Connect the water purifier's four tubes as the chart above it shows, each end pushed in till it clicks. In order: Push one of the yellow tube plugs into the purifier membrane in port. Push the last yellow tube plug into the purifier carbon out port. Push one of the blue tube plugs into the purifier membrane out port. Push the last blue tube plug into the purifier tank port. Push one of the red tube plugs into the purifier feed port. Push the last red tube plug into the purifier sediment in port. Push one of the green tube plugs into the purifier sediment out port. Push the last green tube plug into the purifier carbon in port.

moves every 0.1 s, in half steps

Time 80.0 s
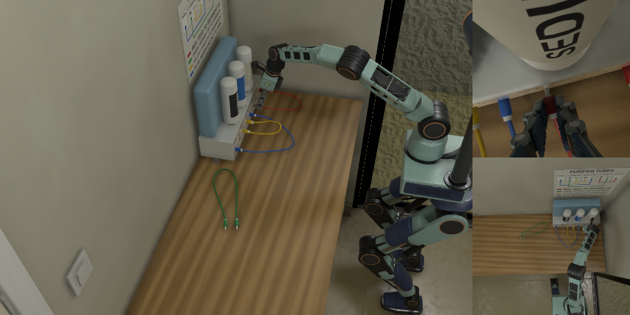C546 R506857676471595508528500596014e584762611

R477500507503500501500e491516505
R475500508e494512506
R475500508501500504500e494512506
R471500509
hold
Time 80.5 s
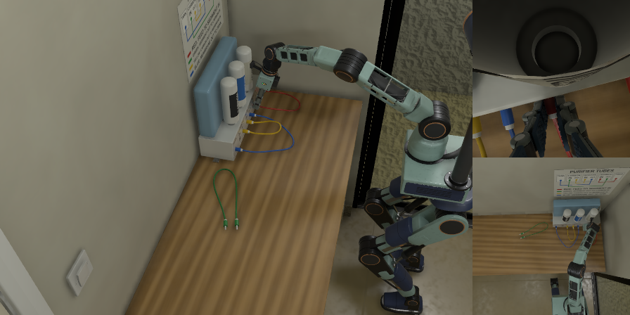C546 R503857677472596507527500596014e582766613

hold
R487500504
R496500501
R502500499
R506500498501500502500
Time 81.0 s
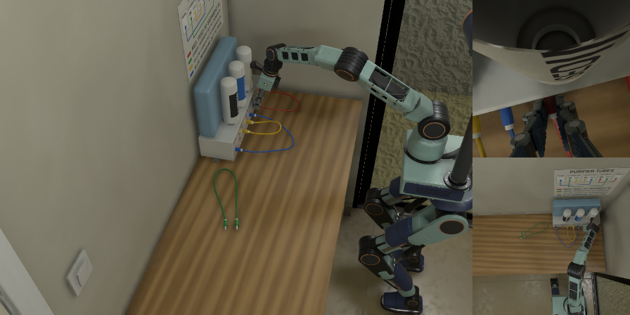C546 R503857677470595509527500596014e583764612

R506498498
hold
hold
R502500499499500498516
R500496500500500500500
R503478497
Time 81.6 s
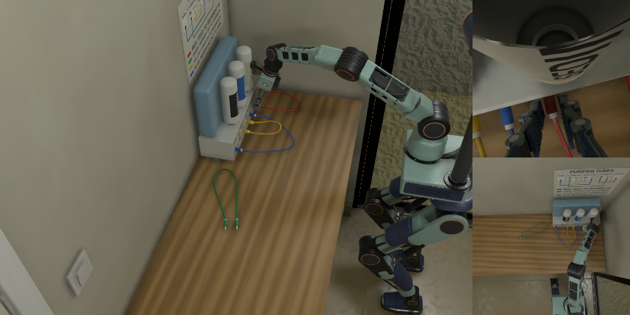C546 R503856677470595508527500596029e583764612

R505456490500496500500
R507444464500482500500
R505448436500466500500
R499468410500452500500
R493494399500444500500
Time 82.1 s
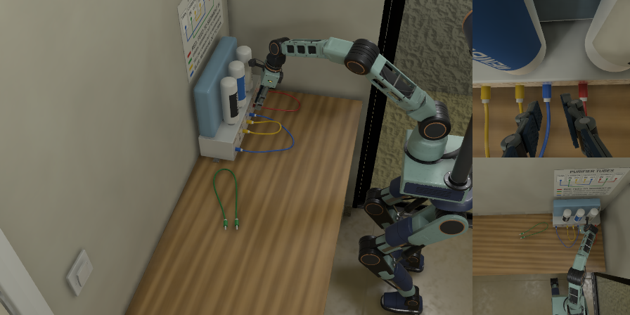C546 R504845661468595500498500600030e590754607

R489508392499442498500e510484480
R490508394499442498500e504492480
R490510394498442501500e502496487
R488510395498440501500
R484508398500442500500
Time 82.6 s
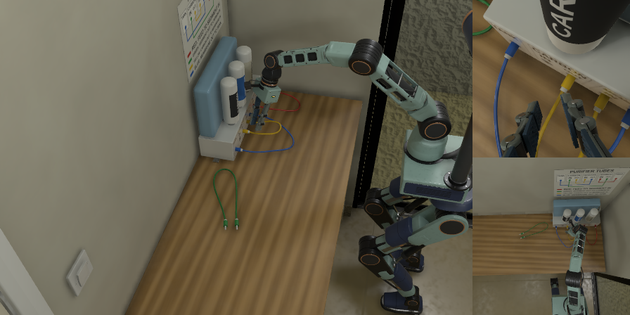C546 R501847632473595483446499584030e592751602

R479510395499442498500
R476510397497440499500
R472510398498440501500
R470510400498442501500
R470510398498442501500e460546481
